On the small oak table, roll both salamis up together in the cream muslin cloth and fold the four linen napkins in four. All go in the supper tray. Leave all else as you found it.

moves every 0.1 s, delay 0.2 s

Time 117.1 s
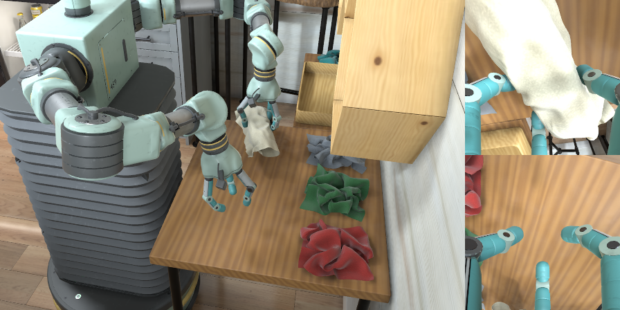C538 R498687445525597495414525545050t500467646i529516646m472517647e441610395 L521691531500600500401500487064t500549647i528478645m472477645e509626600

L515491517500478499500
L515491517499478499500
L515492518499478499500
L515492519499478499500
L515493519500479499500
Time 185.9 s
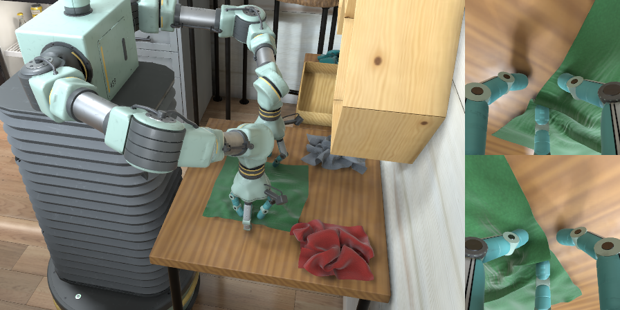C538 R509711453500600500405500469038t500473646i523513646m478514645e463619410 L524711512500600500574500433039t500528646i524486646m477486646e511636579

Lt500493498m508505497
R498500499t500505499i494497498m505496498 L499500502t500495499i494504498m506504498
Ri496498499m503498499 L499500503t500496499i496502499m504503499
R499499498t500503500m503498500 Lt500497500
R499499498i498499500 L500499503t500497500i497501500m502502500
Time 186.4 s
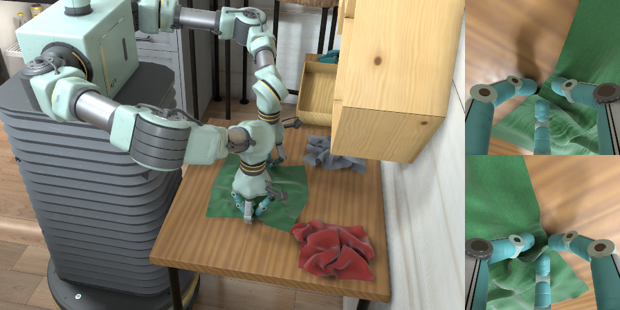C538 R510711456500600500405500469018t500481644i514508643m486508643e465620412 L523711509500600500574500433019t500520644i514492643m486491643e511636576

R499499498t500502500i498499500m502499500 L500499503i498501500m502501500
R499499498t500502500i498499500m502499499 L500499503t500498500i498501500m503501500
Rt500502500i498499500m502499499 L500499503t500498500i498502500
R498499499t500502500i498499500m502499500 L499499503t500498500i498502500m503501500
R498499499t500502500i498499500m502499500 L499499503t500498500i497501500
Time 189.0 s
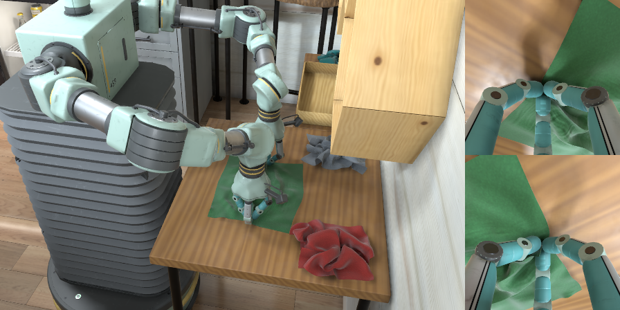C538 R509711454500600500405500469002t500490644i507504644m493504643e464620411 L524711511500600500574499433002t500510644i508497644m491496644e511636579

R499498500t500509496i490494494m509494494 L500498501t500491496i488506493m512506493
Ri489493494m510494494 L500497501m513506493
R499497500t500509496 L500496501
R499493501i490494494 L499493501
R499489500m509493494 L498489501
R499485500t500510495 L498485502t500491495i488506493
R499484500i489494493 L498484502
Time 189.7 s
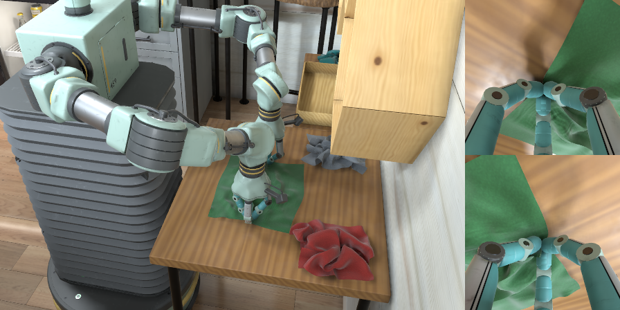C538 R509710454500600500405500469000t500490645i506503644m495505643e463619411 L524710511500600500574500433001t500509645i507497644m491496644e511635579

R499483500 L499483502
R499483500 L499484502m514506492
R499483500 L499484502
R500483500 L498484502
R500484499 L498483501
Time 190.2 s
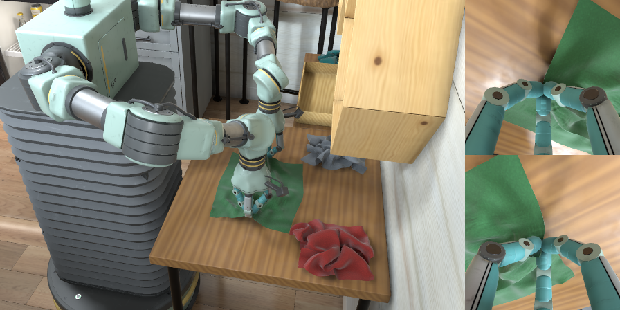C538 R509704453500600500405500469000t500491645i506504643m495505643e462616410 L523704512500600500574500433001t500509645i507498644m491497645e511631580

R500484499 L498484501
R499487500 L499487501
hold
L499496501
hold
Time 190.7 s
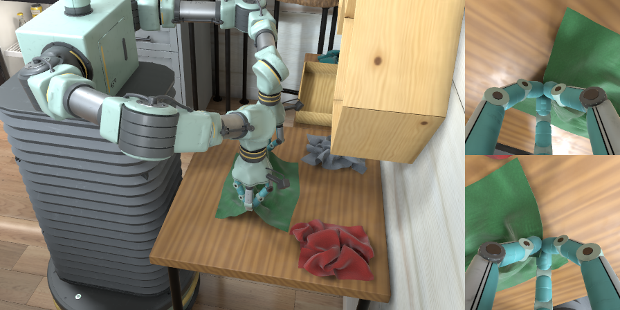C538 R509698453500600500405500469000t500491645i506504643m495505643e461612409 L523698512500600500574499433001t500509645i507498644m491497645e511628580

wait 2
R498489500500502500500 L499489501500502500500
R497479500500503500500 L500479501500503500500
R496470500500505500500 L502471501500504500500
R495469501500505500500 L503470500500505500500
R493472501500506500500 L504472499500506500500
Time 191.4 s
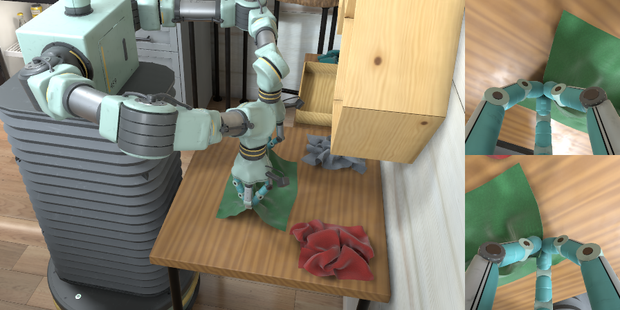C538 R509696453500600500404500470000t500491645i506504643m495505643e460610409 L523696512500600500573500432001t500509645i507498644m491497645e511625581

R493474502500506500500 L505474499500506500500
R492478502500507500500 L506478498500507500500
R491481502500507500500 L506481498500507500500
R489486502500509500500 L507485496500509500500
R488488502500510499500 L508488495500510499500
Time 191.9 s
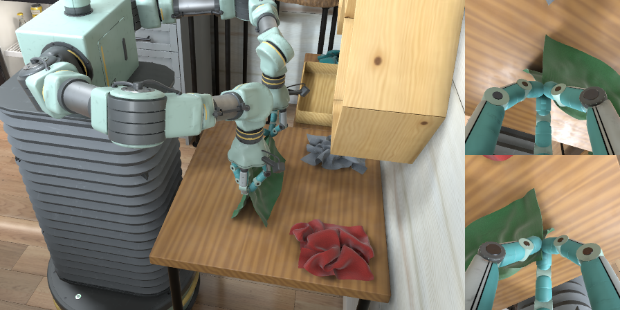C538 R507686453500600500403500477000t500491645i506504643m495505643e457604408 L525686512500600500568500427001t500509645i507498644m491497645e511618580

R485490502499512499500 L510490492500512499500
R484491502499514498500 L512491490499514498500
R481491503499517498500 L513492487499517498500
R480492504499518498500 L514492485498518497500
R479493504498520497500 L514493482498520496500
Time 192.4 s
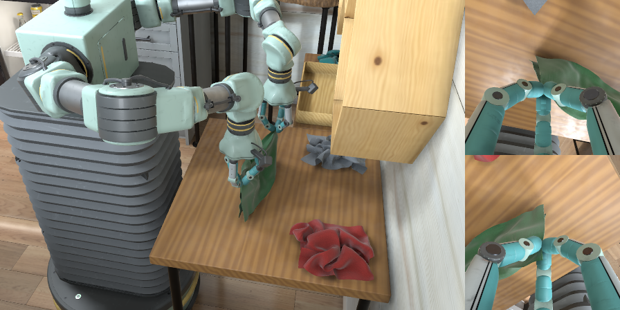C538 R502680454501600499400501493000t500491645i506504643m495505643e454602406 L529680509501600500556499417001t500509645i507498644m491497644e510614577

R479494505497520497500 L514493480498520496500
R479495507497521497500 L514494480497521496500
R480495509497521497500 L513495479497521497500
R482496511497520498500 L512496480497520497500
R484497512497519498500 L510498480497519497500
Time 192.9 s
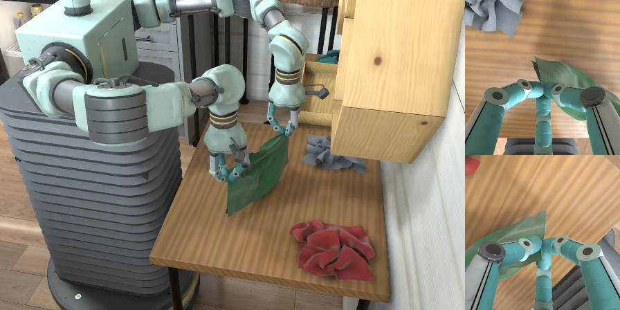C538 R494678455505600496402505520000t500491645i505504643m495505643e451600403 L535678501505600496531495405001t500509645i507497644m491497644e510612570

R485498514497519498500 L510498482497519497500
R486499515497519498500 L509499482497519498500
R487499517497519498500 L508499482497519498500
R488500518497520499500e514499515 L507500481496520498500
R489501519497520499500e516499518 L506500481496520498500
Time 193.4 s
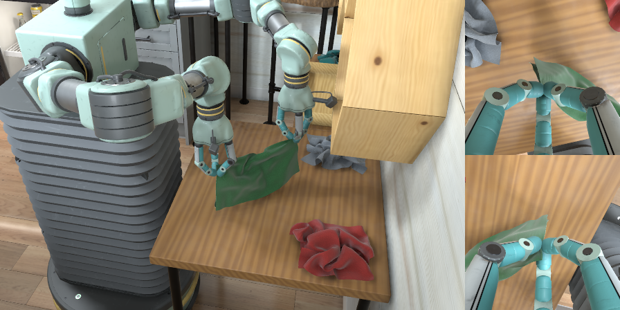C538 R488677459506599491410509544000t500491645i505504643m494505643e453600406 L540677493506599491506491401001t500509645i507497644m491497645e509613563

R489501519497520499500 L505501480496519498500
R491501518497518499500 L504501482496518499500
R492501517496516499500 L502501483496516499500
R493503515496514499500 L500503487496514499500
R494502513496511499500 L499502490496511499500
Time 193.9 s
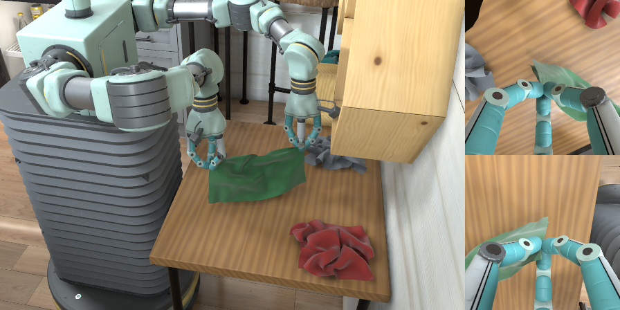C538 R484678467504599485428514568000t500491645i505504643m494505643e459599412 L543678484505599484476486404001t500509645i507497644m492497645e507616556

R496502509497507499500 L498501495497507499500
L498500498
hold
hold
hold
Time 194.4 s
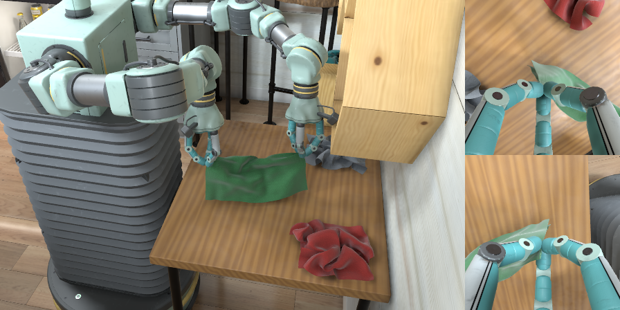C538 R482679471503598480438518577000t500491645i505504643m494505643e465600419 L543679479503598479462482409001t500509645i506497644m492497645e507618553

hold
hold
hold
hold
hold
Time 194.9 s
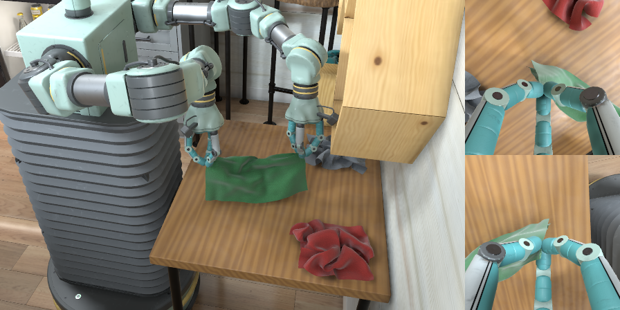C538 R482679471503598479439518577000t500491645i505504643m494505643e465600419 L543679479503598479462482409001t500509645i506497644m492497645e507618553

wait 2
R496502508499502500500 L499503506499501500500
R493507515497503499500 L498507510497503500500
R492511522496504499500 L498511515496504500500
R492512525495503499500 L497514519495504500500
R494513525495503499500 L498516520495502501500
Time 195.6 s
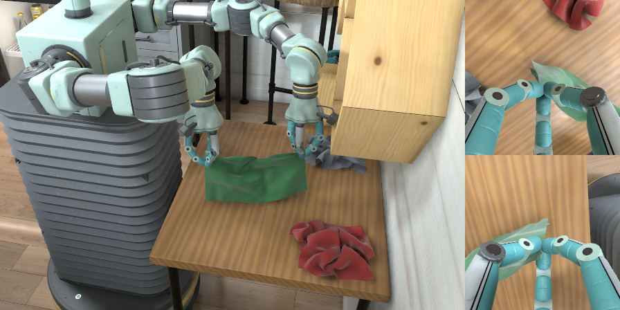C538 R481680472503598479440519578000t500491645i505504643m494505643e466600420 L543680480504598478461481410001t500509645i506497644m492497645e508619555

R494513524494502500500 L498515520495501501500
R495514523494501499500 L498515521494500501500
R496515523494501499500 L498516523494501500500
R497516524494500499500 L497516524493500500500
R497517525493500499500 L497517525493500500500
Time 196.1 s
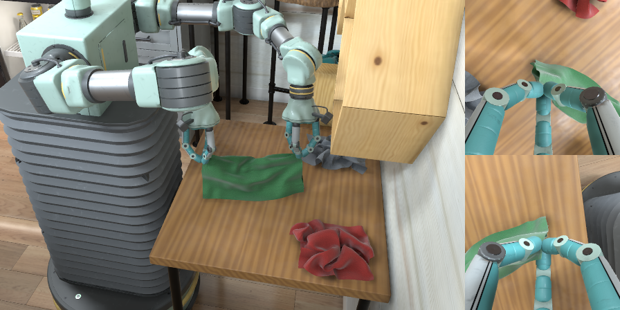C538 R479686482502596471443525578000t500491645i505504643m494505643e476604434 L542686487503596471457475413001t500509644i506497644m492497645e510624568

R498518525493500499500 L498517525493500500500
R498518525493500499500 L499517526493500500500
R498518525493500499500 L499517525493500499500
R498517524493500499500 L498516525493500499500
R498516524494500499500 L497516524493500499500
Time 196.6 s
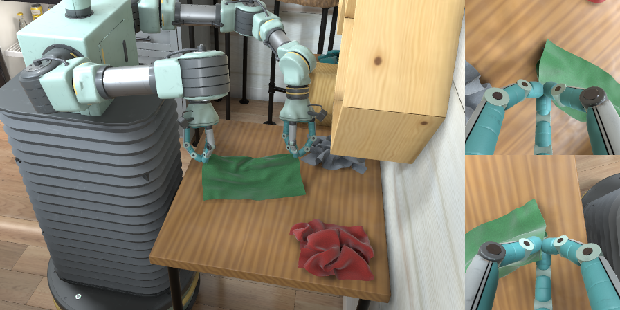C538 R479692490503593463443533576000t500491645i505504643m494505643e483609451 L542692496503593463457468416001t500509644i506497644m492496645e511632583

R497515523494500499500 L497515523494500499500
R497514522495500499500 L497515522494500499500
R497514522495500499500 L497514522494500499500
R497514521495500499500 L497513522494500499500
R497514521494500500500 L496513521494500500500
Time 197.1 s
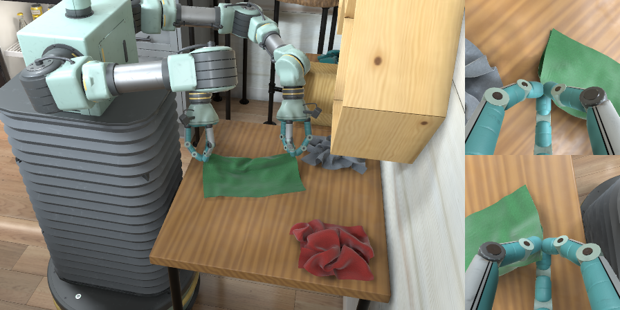C538 R478700501504588453444541572000t500491645i505504643m494505643e487615468 L542700506504588453457460419001t500509644i507497644m492496645e509639596

R496513521494500500500 L497513521495500500500
R497512521495500499500 L496513521495500500500
R496512520495500499500 L497512521495500499500
R496511519496500499500 L496510519495500499500
R497508514 L497507513
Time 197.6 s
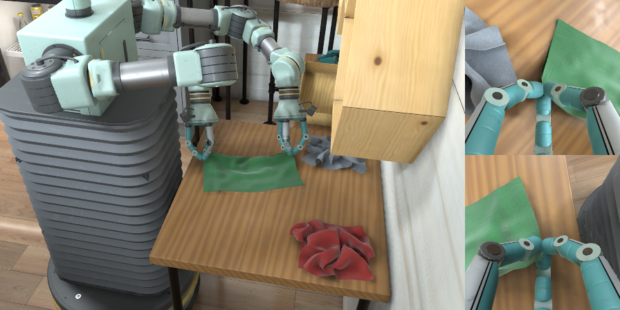C538 R477706510504584446444547568000t500491645i505504643m494505643e487620483 L541706515504584446457453423001t500509644i507497644m492496645e505646607

hold
hold
hold
hold
hold
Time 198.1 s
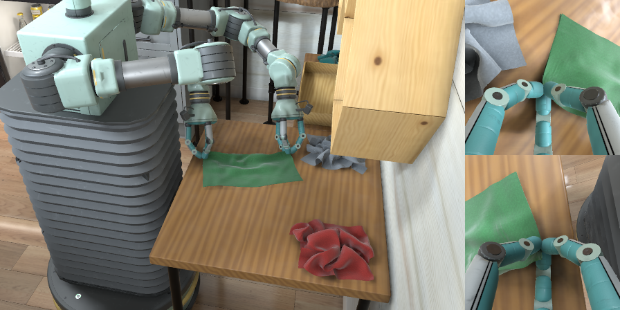C538 R477709515505582443444550567000t500491645i505504643m494505643e486623491 L541709520505582443456450425001t500509644i507497644m492496645e502649613

hold
hold
R499499498
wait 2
R499499499499500500500
hold
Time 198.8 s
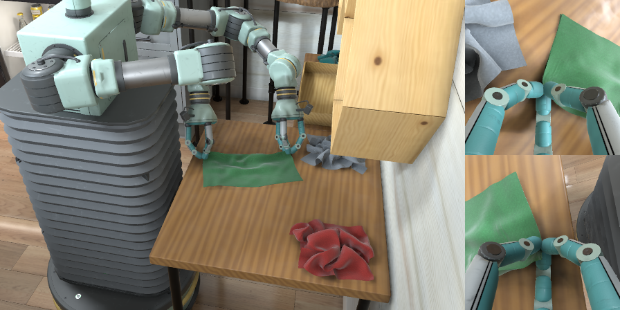C538 R477709515505582443444549567000t500491645i505504643m494505643e486623490 L541709520505582443456450425001t500509644i507497644m492496645e502649613

hold
hold
R498498500 L499498499
R498497500 L499497500i488506493
R498496501t500506497i494496496m506495496 L499496501t500495498i492504496m510504495
R498496502t500498500i503501501m497500501 L499496502t500503500i501498500m500499499
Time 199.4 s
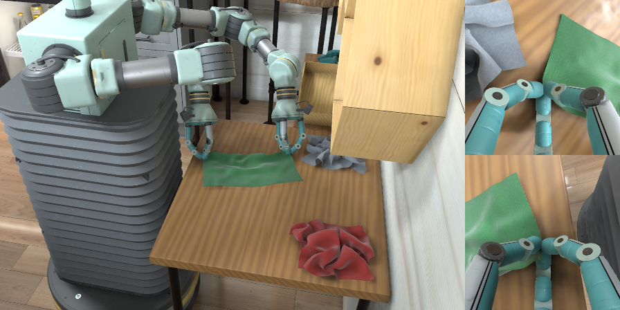C538 R477709515505582442444550566000t500491645i505504643m494505643e486623491 L541709520505582443456450425001t500509644i507497644m492496645e502649613

R498496503t500493502i509504503m492503503 L499496503t500508502i507495502m494496502
R498497504t500492501i510505503m491504503 L499496503t500508502i509494503m494495502
R497496504t500490501i510506502m490505502 L499496504t500510502i511494502m491494502
R496496505t500495500i505503501m495503501e500504501 L500496505t500505501i506496501m495496501
R496496505t500494500i506503500m494503500e500504501 L500496506t500506500i506497500m494497500
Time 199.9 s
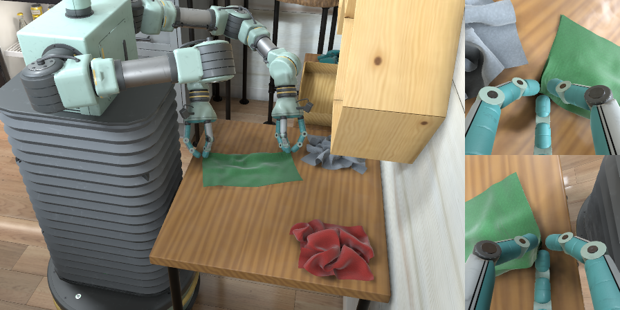C538 R476708516505582442444550566014t500484646i513507646m487507646e486623492 L541708521505582443456450425014t500516646i513493646m487493646e501648614

R496496506i504502500e499502504 L500495506t500503500
R497495505t500495500i505503500m495503500 L500494506t500505500i505497500m495497500
R497494504t500496500i504503500m496503500 L500493505
R497492502501499500500i504502500m496502500 L500491506501499500500t500504500i504498500m496498500
R497489499502497500500t500497500i504502500m496502500 L499489506501498500500t500503500i503498500m497498500
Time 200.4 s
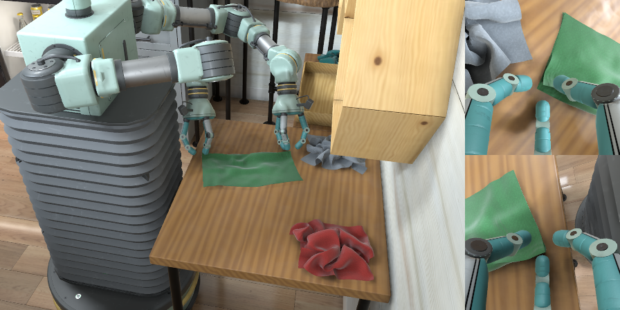C538 R475707519505582442444550566031t500476646i520511646m480511646e486623493 L541707524505582443456450425031t500524647i520488646m480488646e501647616

R497485496502494500500 L499485508502495500500t500503500
R498483492503492500500t500497500 L498483510503493500500t500503500i502498500m498498500
R499483490503491501500i501501500m499501500 L498482512504491500500t500502500i502499500m498499500
R500485489504491501500 L496485512504490501500
R500490492503493501500 L497489508502492501500
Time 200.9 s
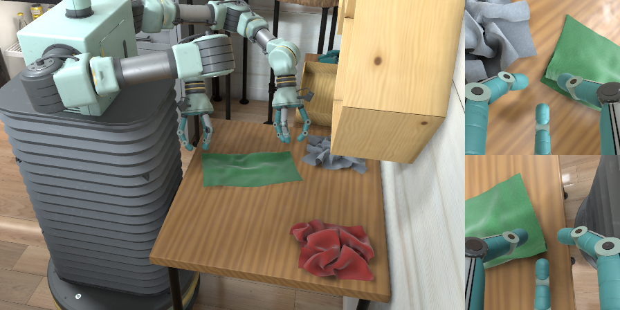C538 R475703518508583445441549564040t500472646i524514646m476514646e486619492 L542703527507583444460452422039t500528647i524486646m476486647e500644619

R499494495
hold
hold
hold
hold
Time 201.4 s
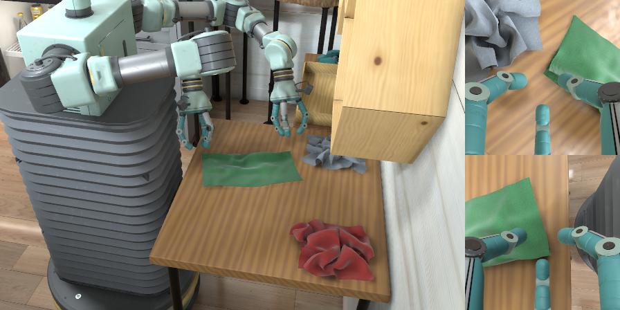C538 R475699516512585449435545560042t500471646i525514646m475514646e486615487 L541699530512584448468454418042t500529647i525485646m475485647e499641621

hold
R500499499
hold
hold
R499499499
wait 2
R500498494501496500500i501500500m499500500 L497497502502496500500
R502496488503492500500t500499500i501501500 L494496505503493501500t500501500
R504495482504488500500 L491494507505489501500
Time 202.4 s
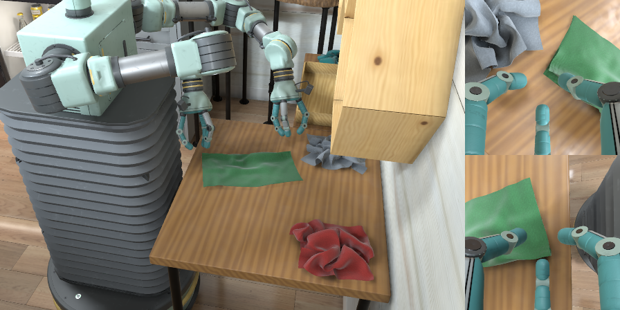C538 R475699515512585448435546560042t500471646i525514646m475514646e486615487 L541699530512584448468454418042t500529647i525485646m475485647e499641621

R505494479505486501500m499501500 L489494507505487502500i501499500m499499500
R507494477505485501500 L487494505505485502500
R509495475505484502500 L485495504505484503500
R511495474506484502500 L483495502505484503500
R511496473505483502500t500499500i501500500 L481496500505483504500t500501500
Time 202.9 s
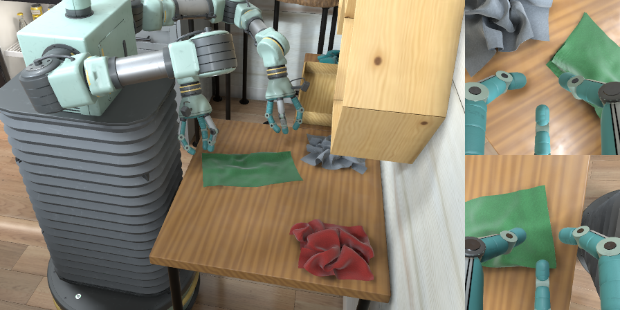C538 R478698508519588456425542551044t500470646i526515646m474515646e486611478 L538698533518588456483458411044t500530647i526485646m474485647e499639623

R512496474505482502500 L480496498504483504500
R513497474505482502500 L479496496503483504500
R514497476504482502500 L479496495503483503500
R514497477504482501500 L479497495502483503500
R514497479503482501500 L479497495502482503500
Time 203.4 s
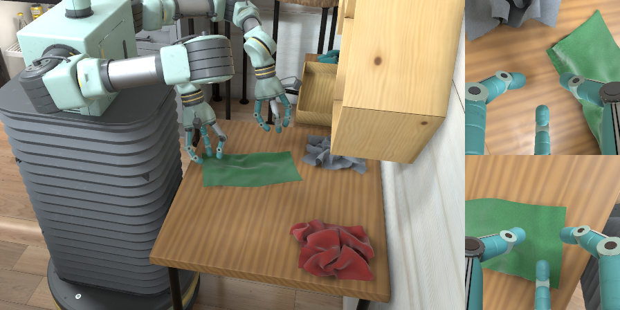C538 R483697498526591469413536534045t500469646i527515646m474515646e485607462 L531697534523591466507463407045t500531647i526485647m474485647e500637622

R514498482502482500500 L480498495501482503500
R514498484501483500500 L480499494500483502500
R514499486501483499500 L481500494500484501500
R515500487501483499500 L481500494499484500500
R515501488501483499500 L482500493499483500500
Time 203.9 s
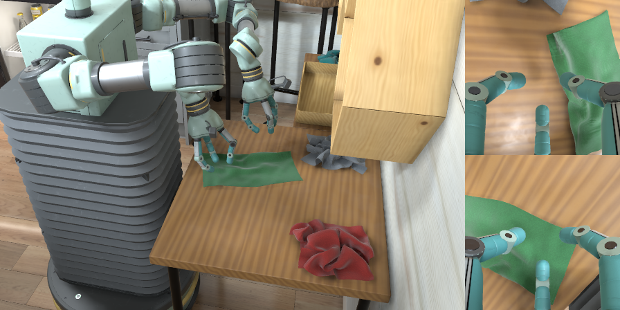C538 R489696491531593479407534512045t500469646i527515646m474515646e481603447 L523696532527593473531466411045t500531647i526485647m474485647e502637618

R515502489501483499500 L483501492499483500500
R515502490501483500500 L483502491499483501500
R515503491501483500500 L483503490499484501500
R515503492501483500500 L484504489499483501500
R515504493501483499500e492501482 L485504488499483500500
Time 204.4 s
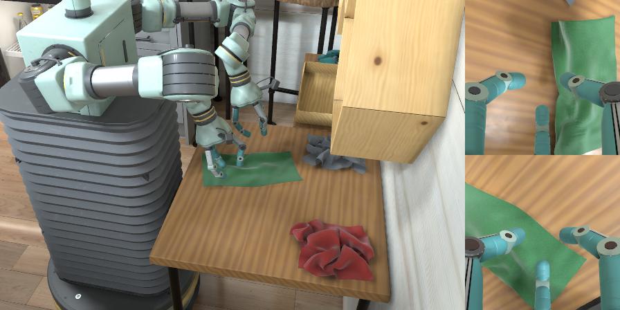C538 R496697486536593488407535489045t500469646i527515646m474515646e477602437 L517697529532592479551465422045t500531647i526485647m474485647e504638612

R515504494501483499500e492502482 L485505488499483500500
R515505496502483499500e493503485 L486505487499483500500e508503471
R514506497502482500500 L486506487499483501500e508498470
R513507498502482500500 L488506486499483500500e509492469
R513507498501482500500e495511485 L489506485499483500500e508491467
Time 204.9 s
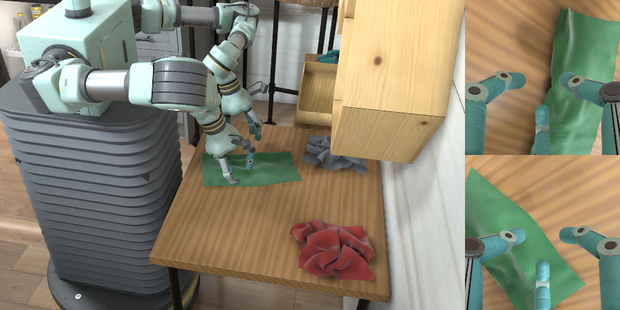C538 R503700484538593499412536468045t500469646i527515646m474515646e473603430 L511700525536592486568464437045t500531647i526485647m474485647e507641602

R513507499501483499500e495517483 L490507485499483500500e507492466
R512506500501483499500 L490507485499484500500e505494466
R508505500501488499500 L493505489499488500500e503496475
hold
L498500499500498500500
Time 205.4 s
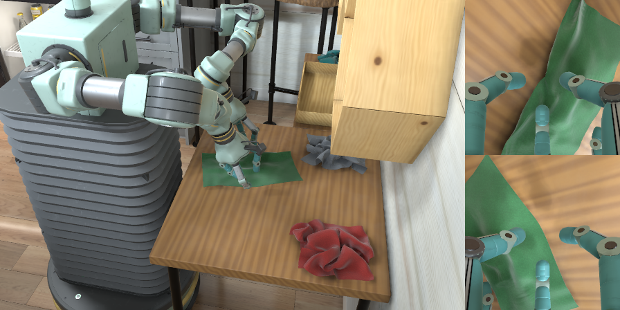C538 R508703484537592510423536448045t500469646i527515646m474515646e471607424 L507703519538592493582463455045t500531647i526485647m474485647e510638588

L499499501
hold
hold
hold
hold
R499499502
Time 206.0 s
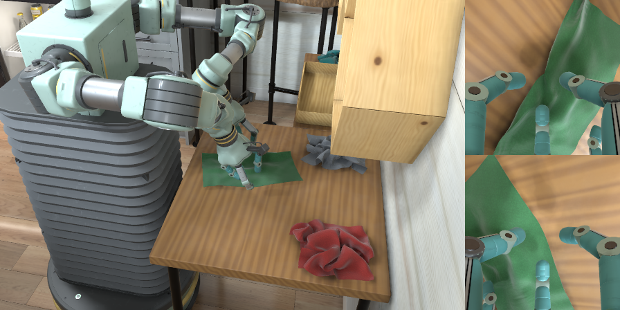C538 R509703484537592512425537445045t500469646i527515646m474515646e470608423 L506703518538592495583463458045t500531647i526485647m474485647e510637585

hold
hold
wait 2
R498502502500500501500 L497503501
R498505503 L496506502e500501500
R498508505 L494509502e500500497
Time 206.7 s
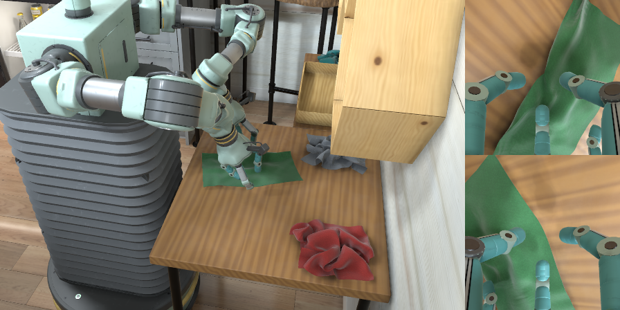C538 R509703484537592511425537445045t500469646i527515646m474515646e471608423 L506703518538592495583463458045t500531647i526485647m474485647e510637585

R498509505 L494510502e500499496
R498510505 L494510502e500501497
R498509504 L494509502e500500497
R499507503 L495506502e500500498
L497503501e500500499
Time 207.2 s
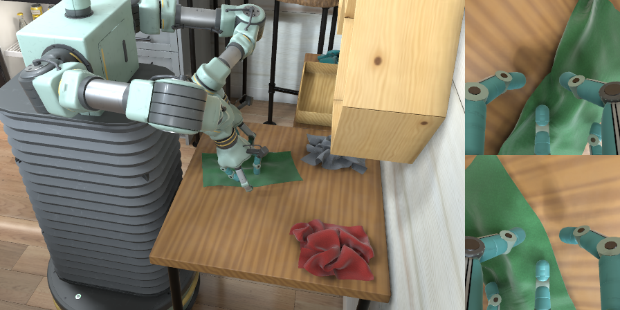C538 R508707486536593512425536445045t500469646i527515646m474515646e472610424 L505707519538592495583463458045t500531647i526485647m474485647e511637584

R502500501m499500500 L501500501e500498501
R505499501 L505500501m499499500e500497502
R508499501 L508499501500499500500e500496503
R509499501m499501501 L509499501e500498504
R509499501 L509499502m498499501e500498506
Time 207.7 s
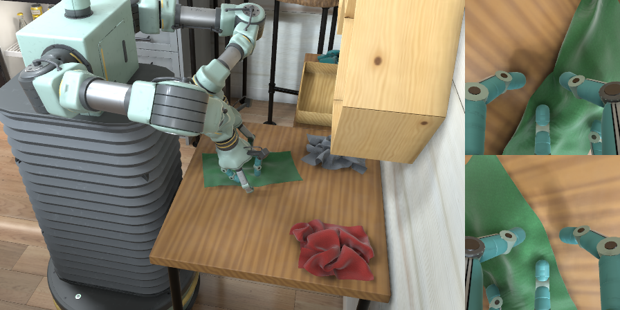C538 R509708486536593512424536445045t500469646i527515646m474515646e473612425 L505709519538592495583463458045t500531647i526485647m474485646e511636583

R509499501m499501501 L509499502
R509499501 L509499502m498499501
R509500501m498502501 L509500501
R508500502 L509500501
R508500502 L508500501m499498501
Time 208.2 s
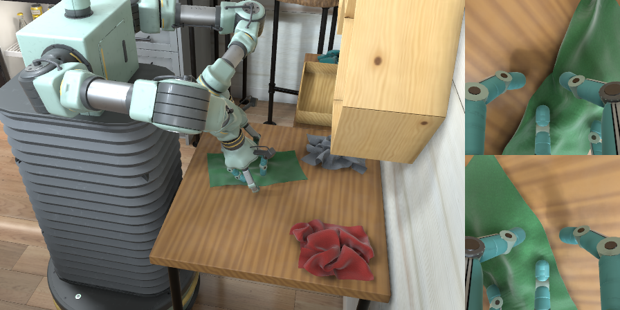C538 R513708487536593512424536445045t500469646i527515646m474515647e474612426 L509709520538592495583463459045t500531647i526485647m473485646e511634585

R506500501 L506500501
L503500501500500500500
hold
hold
hold
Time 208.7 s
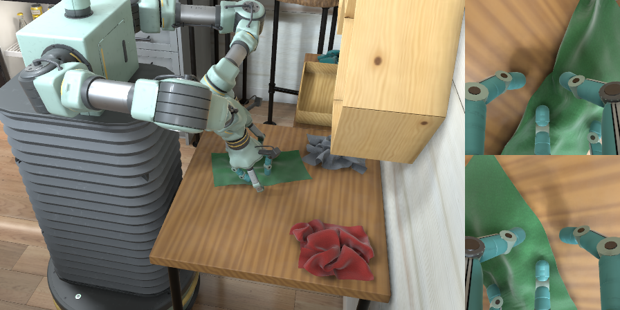C538 R516708487536593512424536445046t500469646i527515646m473515647e474612427 L511708520538592495583463459045t500531647i526485647m473484647e511634587

R501500500498500503500t500497500i503502500m495504501 L501500501501500503500t500503500i503498500m496497501
R503500500497500506500t500495500i504503500m493505501e504501507 L503500502502500506500t500504500i504498500m495496501
R505500499495500508500t500495500i505503500m492506500 L505500502503500509500t500505500i505497500m492495501
R505501499495500509500t500496500m492506500e506504510 L505501502503500510500
R504501499495500509500t500495500i504502500m490507500e507502513 L505501502503500510500t500505500i505497500m490494500
R504501499496500509500i504502500m490507501e507501514 L504501503502500510500t500503500i503498500
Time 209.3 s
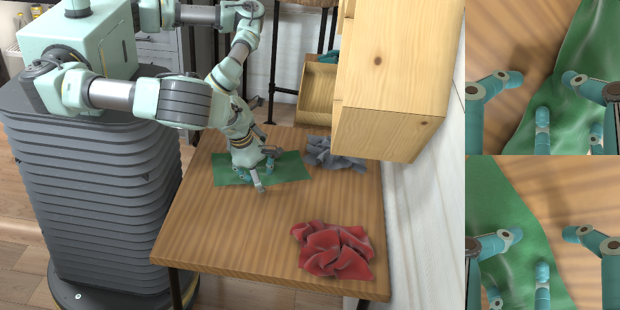C538 R517708487531595509423531445053t500465646i530517647m471517646e475612429 L512708520533594496585468458052t500535647i529483647m471483647e510634588

R504501499496500509500t500495500i505503500m489508501e507502514 L504502503502500509500t500506500i505497500m489493500
R504502499496500509500t500496500m489508501e507501515 L504502503502500509500t500504500i503498500m491494500
R504503499497500509500t500495500i505503500m488508500 L504502502501500510500t500506500i505497500m489492500
R504503499497500510500t500495500i504502500m489508500 L503503502501500510500
R503504499497500510500i504502500 L503503502501500510500t500504500i504498500m491493500
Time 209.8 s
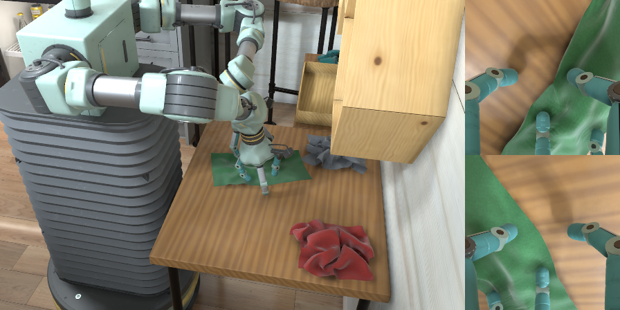C538 R519709486520598504420519443067t500459646i535520647m463521646e478611434 L514709521521598499588481458065t500540647i535480647m463480646e510634589

R502504500497500510500m493505501 L502503501500500509500
R501504500498500509500m497503501 L502504501500500509500m495496501
R500504500499500508500 L501504500500500509500m497498501
R499503500499500506500m500500501 Lm499499501
Rm502499501 L499502500500500504500m501500501
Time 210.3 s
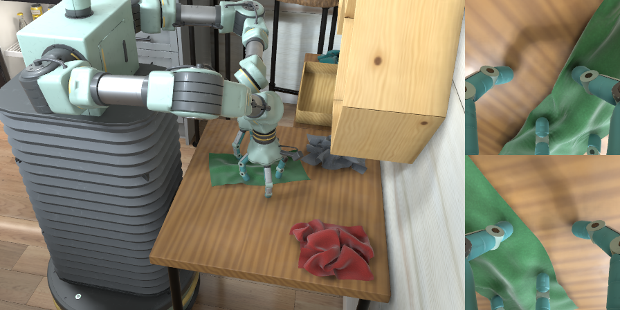C538 R521710486505600501418504443082t500454646i540523646m454528646e480613439 L516710522506600500590495457080t500546647i539477647m454473646e510636591

Rm503498501 L498501500500500501500t500499500i499501500m499500501
Rt500504500i494497500m505497501 Lt500495499i494504499m506504500
Rt500510499i488493498m512492499 Lt500491498i489506498m511507499
Rt500515498i481489496m519488497 Lt500489498i487507497m514509498
Ri486492497m516490498 Li492505499m510506499
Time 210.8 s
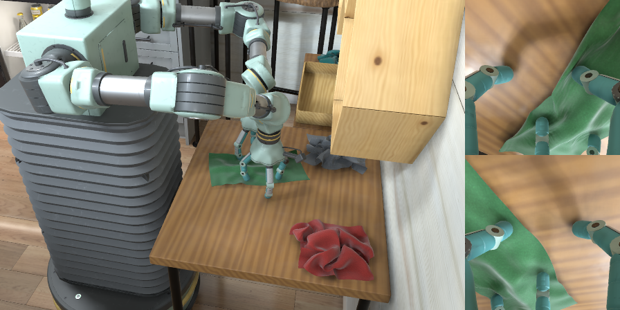C538 R521710486499600500418499443080t500454646i540523647m455527647e481614441 L516711522500600499591500458079t500545647i539478646m455473647e510637591

Rt500508499m509494499 Lt500495500
Rt500505500i498499501 Li499501501m502501501
Rt500503501m500500501 Lt500498501i500500501
Ri501501502m499501501 Lt500499501m500500501
Ri501501501
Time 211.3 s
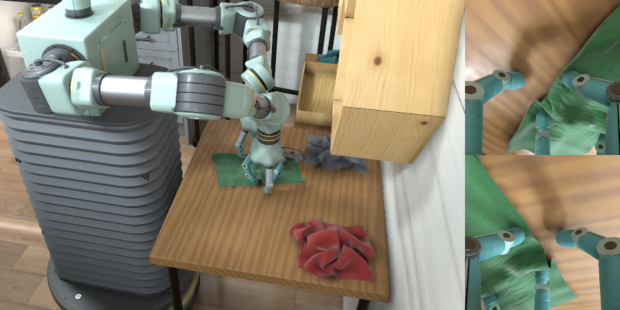C538 R521711486499600500418500443045t500468645i523513643m471516645e481614441 L516711522500600499591500457054t500535645i528484645m466481645e510637591

hold
Ri501500501 Li500499501m501500501
R498501500t500498501i504502501m499501501 L499501500i501499501m500500501
Rt500499501i500500501m501500501 L499501499m504502501
R498501501t500503500i495497499m505497500
Rt500507499i490494497m509495498 L499501498t500498500i499501500
R499501502t500508498i490494496m510495497 Lt500497500i498501500m504503500
Rt500507498i492495497m509495497 L499501498t500496500i497502500m504503500
R499500501501500500500t500506499i494497499m507497499 Lt500496500i497502500m504503500
